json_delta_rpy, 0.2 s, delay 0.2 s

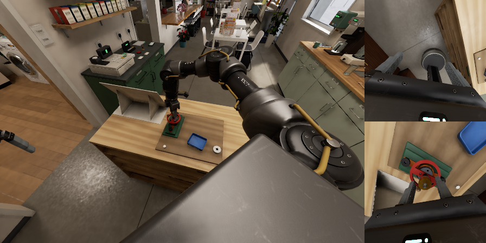R 607 -313 150, 0 0 -100, -99 15 0, 50. L 549 315 360, 0 0 -100, 0 -100 0, 110. Head -35 49. Camera 114 -44 717, 54 -37 -76, -57 -82 0

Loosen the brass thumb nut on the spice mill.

{"right": {"position": {"x": 0.1, "y": 0.3, "z": 0.0}, "rotation": {"roll": -0.1, "pitch": -0.1, "yaw": -23.4}}}
